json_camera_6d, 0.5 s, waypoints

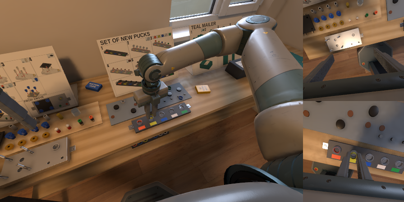R -2 65 606, 0 65 76, 88 -36 31, 20. L -381 74 324, 0 65 76, 96 -22 19, 128. Camera 1310, 0 -65 -76
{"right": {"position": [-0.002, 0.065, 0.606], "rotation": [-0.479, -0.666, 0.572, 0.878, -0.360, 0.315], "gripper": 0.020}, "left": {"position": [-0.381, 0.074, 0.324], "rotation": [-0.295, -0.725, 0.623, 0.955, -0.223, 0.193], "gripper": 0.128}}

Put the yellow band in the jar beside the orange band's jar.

{"right": {"position": [-0.002, 0.069, 0.611], "rotation": [-0.479, -0.667, 0.571, 0.878, -0.360, 0.315], "gripper": 0.012}, "left": {"position": [-0.381, 0.074, 0.324], "rotation": [-0.295, -0.725, 0.622, 0.955, -0.223, 0.194], "gripper": 0.128}}
